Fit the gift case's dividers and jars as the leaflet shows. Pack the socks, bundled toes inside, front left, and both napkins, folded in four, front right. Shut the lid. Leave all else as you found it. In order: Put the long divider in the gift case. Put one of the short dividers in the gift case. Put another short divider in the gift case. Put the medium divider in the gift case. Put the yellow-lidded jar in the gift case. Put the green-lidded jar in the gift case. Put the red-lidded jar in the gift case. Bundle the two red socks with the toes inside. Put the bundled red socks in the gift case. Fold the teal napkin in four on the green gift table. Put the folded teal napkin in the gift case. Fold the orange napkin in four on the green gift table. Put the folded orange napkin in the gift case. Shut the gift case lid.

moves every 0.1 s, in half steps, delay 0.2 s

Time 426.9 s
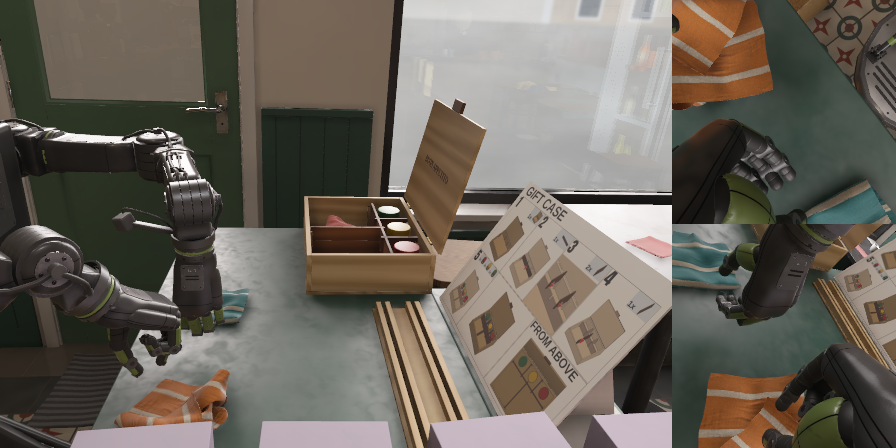C523 R442611392500600500572499570009t515530624i516563625m506544574r490540566l478539560e374568318 L444621438495576564494436576025t515474624i521433626m504433625r488433621l473431609e417568495

L494486527482478495500
L494484527483474494500
L494486527483474494500
L494488527483474494500
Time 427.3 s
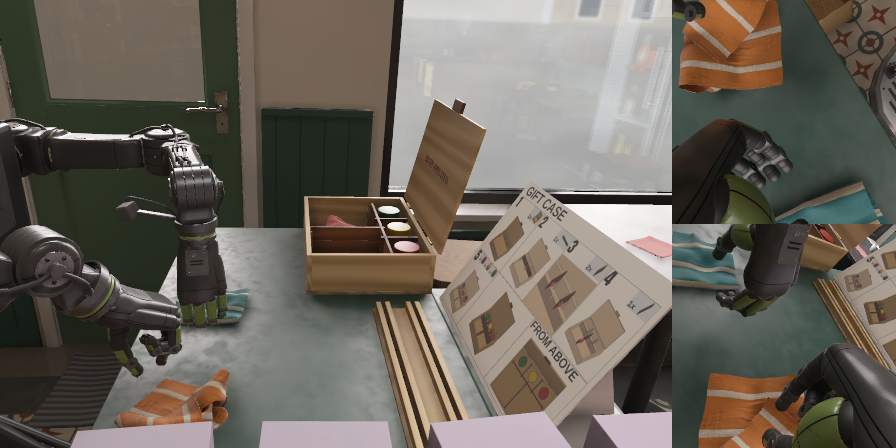C523 R442611392500600500572499570009t515530624i516563625m506544574r490540566l478539560e374568318 L443619442489584554482445581043t515482624i521424626m504424625r488423621l473421609e417568506

L493490529486474493500
L493492529488474492500
L494494524491474492500e489494543
L492496523493472493500
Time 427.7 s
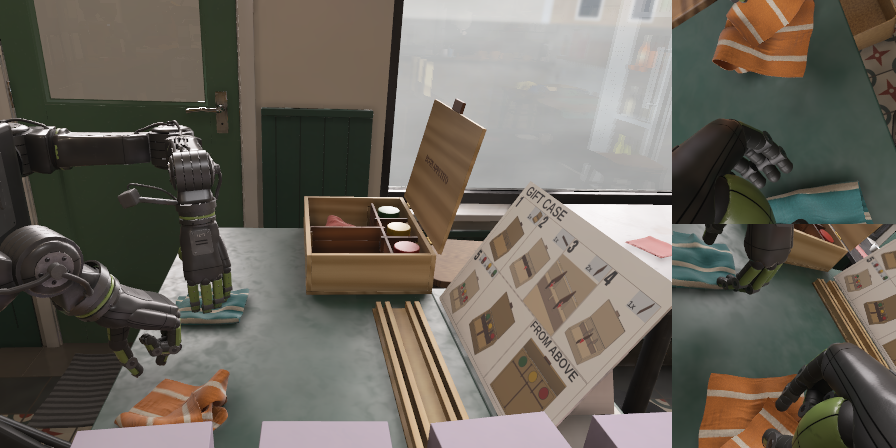C523 R442611392500600500572499570009t515530624i516563625m506544574r490540566l478539560e374568318 L442617448484590540462457582043t515482624i521424626m504424625r488423621l473421609e415569519

L494496524493472493500
L494498524494472491500
L492498523497472491500
L491498525497472491500
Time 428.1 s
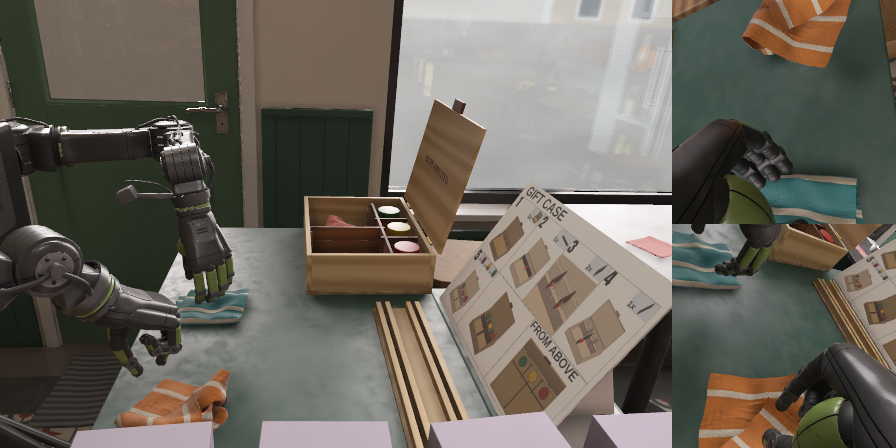C523 R442611392500600500572499570009t515530624i516563625m506544574r490540566l478539560e374568318 L441617452482593532446464576043t515482624i521424626m504424625r488423621l473421609e413569528

L491498525497472491500
L492498523498470489500
L490498522498470489500
L490498522496470488500
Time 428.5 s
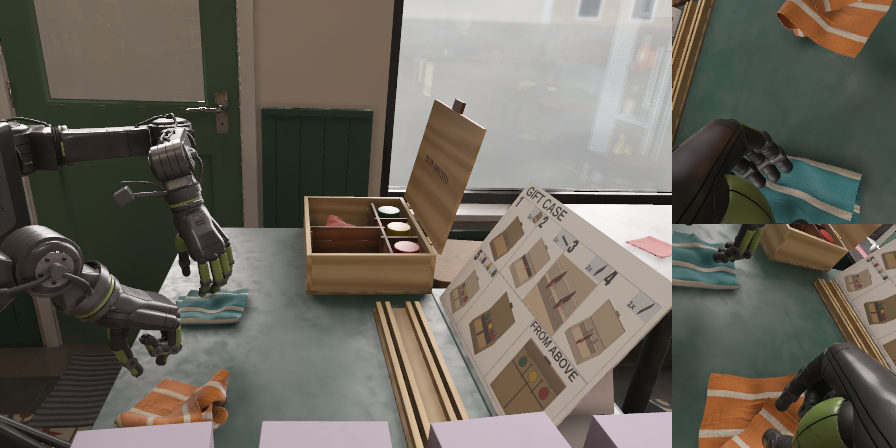C523 R442611392500600500572499570009t515530624i516563625m506544574r490540566l478539560e374568318 L440617457483596524426472561043t515482624i521424626m504424625r488423621l473421609e410569535

L490498522496472488500
L492498523498472489500
L493500522499470490500e496490507
L491500521498470489500e496492507
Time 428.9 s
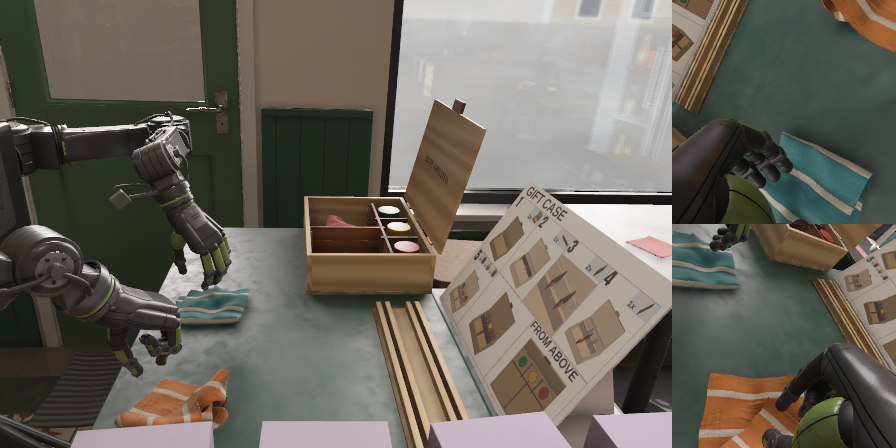C523 R442611392500600500572499570009t515530624i516563625m506544574r490540566l478539560e374568318 L438617462487598518412481543043t515482624i521424626m504424625r488423621l473421609e408569540

L491498521497470491500
L491498521497470491500
L492500519498470492500
L492498516498470492500
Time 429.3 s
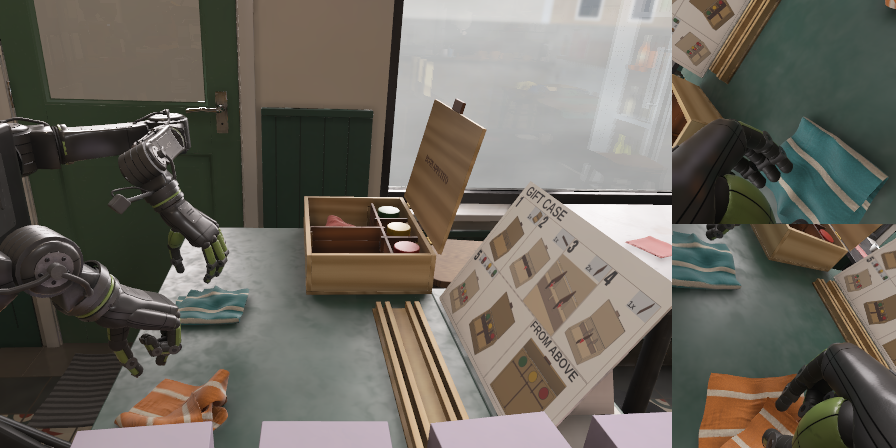C523 R442611392500600500572499570009t515530624i516563625m506544574r490540566l478539560e374568318 L437617466491599514403488522043t515482624i521424626m504424625r488423621l473421609e406568542

L492500516498470492500
L494502517500470493500
L492502516499472494500
L493504514499470497500e505486492
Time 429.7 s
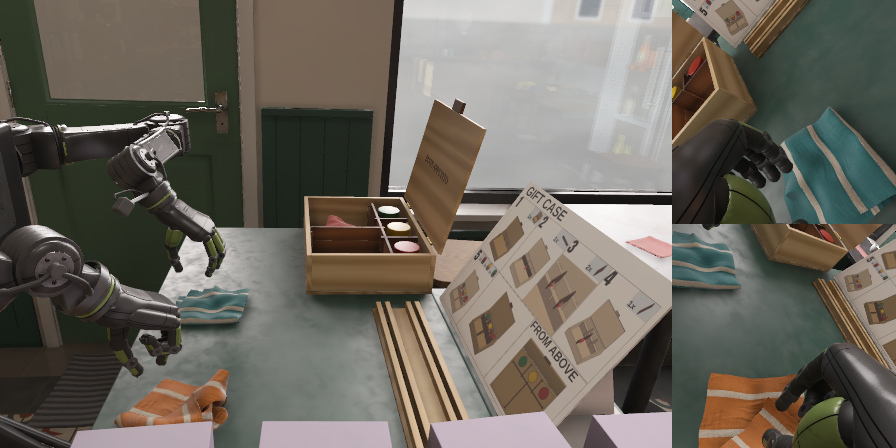C523 R442611392500600500572499570009t515530624i516563625m506544574r490540566l478539560e374568318 L436617470495599510400495499043t515482624i521424626m504424625r488423621l473421609e407569542

L495506516501470498500e507474486
L496506514502470497500e509472479
L494508513503470499500e509472479
L494510513503468499500e509474475
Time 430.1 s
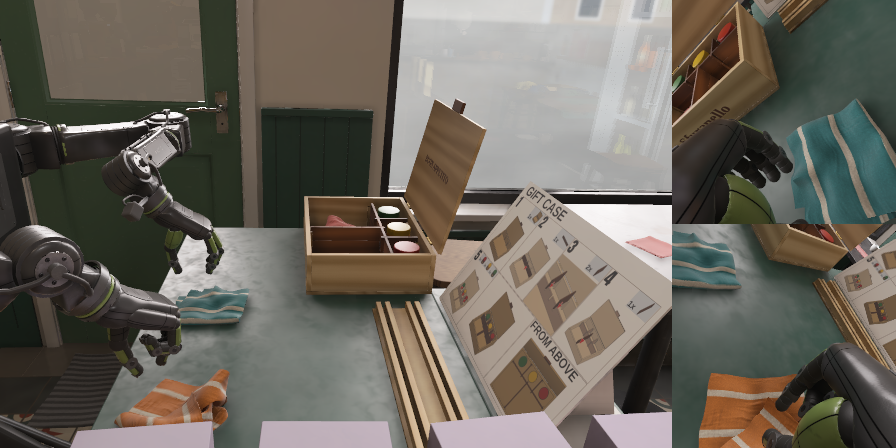C523 R442611392500600500572499570009t515530624i516563625m506544574r490540566l478539560e374568318 L435619473496599509403498476043t515482624i521424626m504424625r488423621l473421609e408566539

L496510514503468499500e508476477
L497510512503470502500e507474474
L496510509503472502500e507474474
L496508509502474501500e505478477
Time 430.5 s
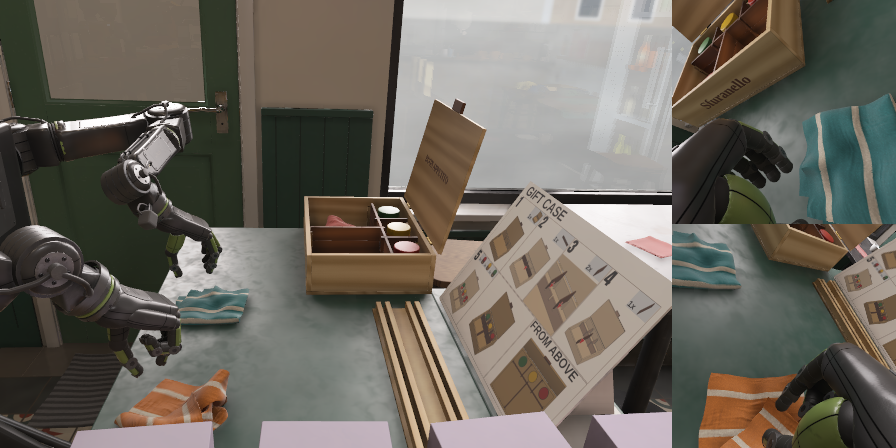C523 R442611392500600500572499570009t515530624i516563625m506544574r490540566l478539560e374568318 L434621475494599510410500456043t515482624i521424626m504424625r488423621l473421609e410561535

L497506508502480501500e504482483
L497504505502488501500e503486485
hold
hold
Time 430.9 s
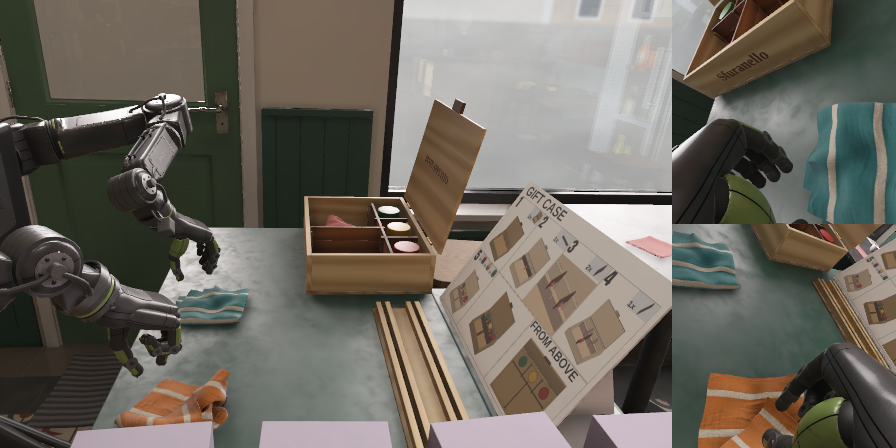C523 R442611392500600500572499570009t515530624i516563625m506544574r490540566l478539560e374568318 L434623477491599511422500437043t515482624i521424626m504424625r488423621l473421609e411556530

hold
L499502502e501494496
L498508503501500498500e501492491
L496514502e502494489
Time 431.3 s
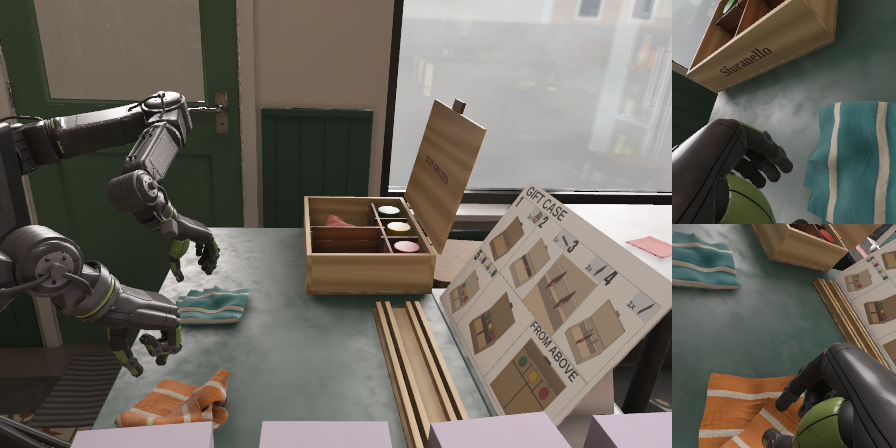C523 R442611392500600500572499570009t515530624i516563625m506544574r490540566l478539560e374568318 L433624477490599511424500436043t515482624i521424626m504424625r488423621l473421609e411555529

L494520501499500497500e502496489
L494522501501500496500e504502491
L496520502502500497500
L496516502
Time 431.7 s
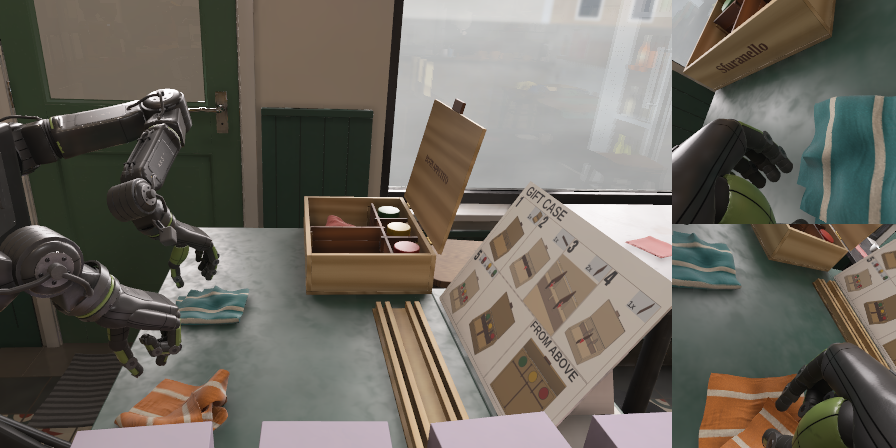C523 R442611392500600500572499570009t515530624i516563625m506544574r490540566l478539560e374568318 L433628478492599512424501435043t515482624i521424626m504424625r488423621l473421609e411553527

L496510502501500498500
hold
L499500502
hold
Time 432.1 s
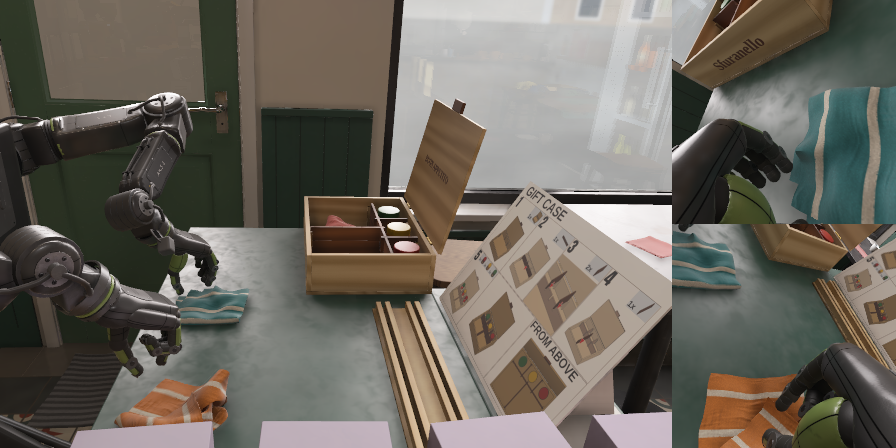C523 R442611392500600500572499570009t515530624i516563625m506544574r490540566l478539560e374568318 L433631478493599513424503436043t515482624i521424626m504424625r488423621l473421609e412555526

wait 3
L499502502
L498504503
L496504502
L496502502
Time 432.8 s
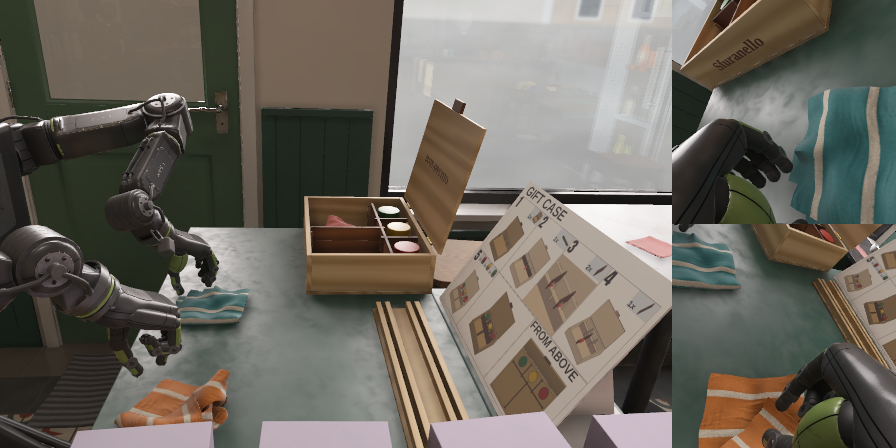C523 R442611392500600500572499570009t515530624i516563625m506544574r490540566l478539560e374568318 L433632478493599513424503436043t515482624i521424626m504424625r488423621l473421609e412556526

L499502502
L499504502
hold
L496502502
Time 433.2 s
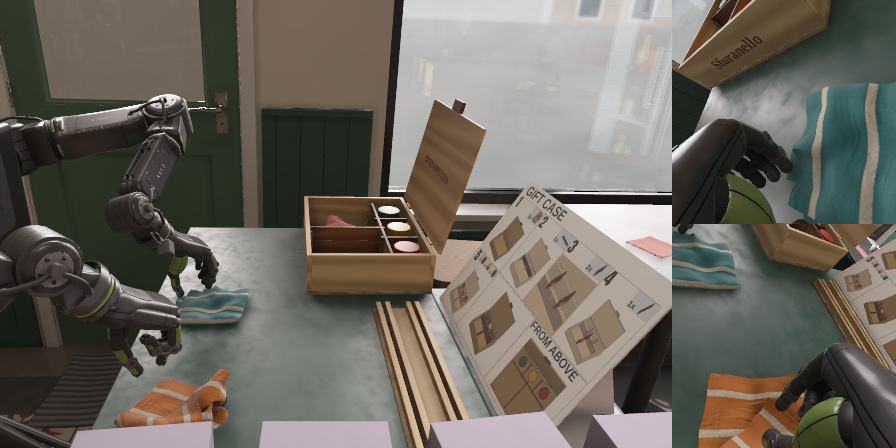C523 R442611392500600500572499570009t515530624i516563625m506544574r490540566l478539560e374568318 L433633478493599513424503436043t515482624i521424626m504424625r488423621l473421609e412556526

L496504502
L498504503
L498504503
Lt501501500
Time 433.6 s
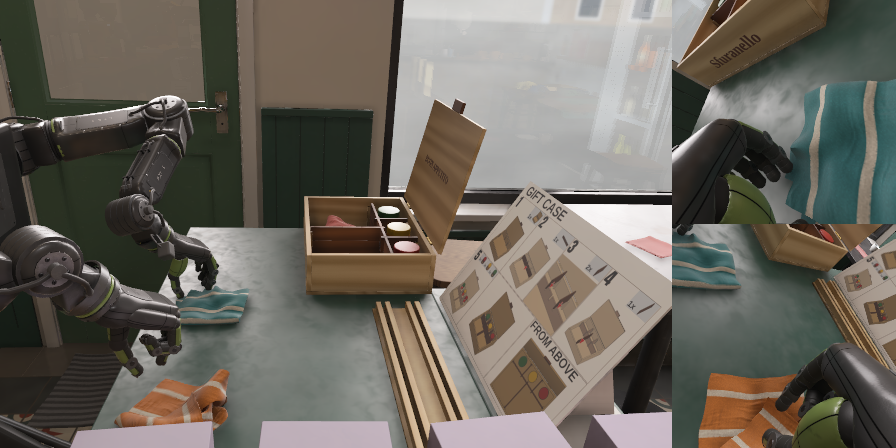C523 R442611392500600500572499570009t515530624i516563625m506544574r490540566l478539560e374568318 L432634478494599513424503436043t514482624i521424626m504424625r488423621l473421609e412557526

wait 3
L498504503500500500500
L498506503499500502500
L498504503498498503500
L498504503498498503500t502501501
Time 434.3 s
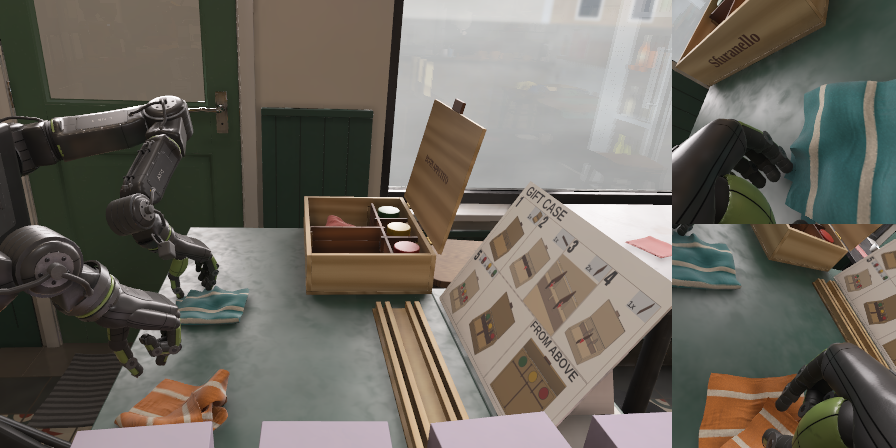C523 R442611392500600500572499570009t515530624i516563625m506544574r490540566l478539560e374568318 L433634478493599512424502436044t514483624i521424626m504424625r488423621l473421609e412557526

hold
Lt501500500
L496506502
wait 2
Lt500488500i500512500m500512500r500512500l500511500
hold
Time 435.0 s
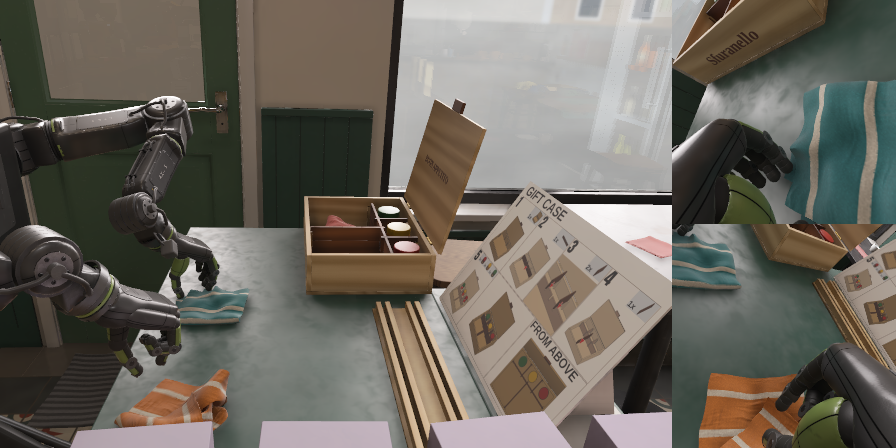C523 R442611392500600500572499570009t515530624i516563625m506544574r490540566l478539560e374568318 L433634478492599511424501435044t515483624i521424625m504424625r488423621l473421609e412557527

L496504502t500488500i500513500m500513500r500512500l500510500
Lt500491500i500508500m500506500r500505500l500505500
Lt500497500i500508499m500504500r500505500l500506500
Lt500497500i500507499
